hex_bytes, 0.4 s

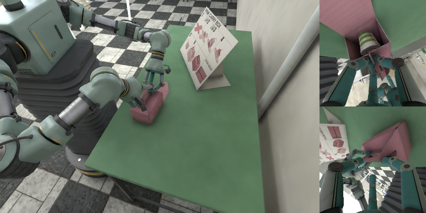R -105 478 484, 27 75 60, -94 33 0, 52, tips 0 -34 146, 29 17 146, -29 17 146. L -75 548 563, -25 71 -65, 94 0 -35, 0, tips 0 11 145, 1 -2 143, -8 -3 143. Base. Camera 1438, -4 76 64, 100 6 0

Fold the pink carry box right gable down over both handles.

BA8A127BE800800800A2880080080080E8017FD8008008007D080175C800800800FB580695A8D79397179216A7741913800800800
